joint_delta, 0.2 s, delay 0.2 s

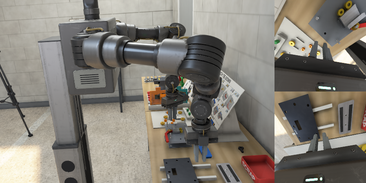R joints 91 37 -125 113 -58 -11 -108, 440 -277 95, 0 0 -100, 100 1 0, 16. L joints 88 14 -126 114 -56 -16 -52, 395 140 71, 0 0 -100, -85 -53 0, 17. Torso joints 858. Base. Camera 232 -1069 637, -1 95 -32, 100 -1 -6

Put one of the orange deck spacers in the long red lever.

R501502500500500501498500 L455600508483504468562500 B500500500
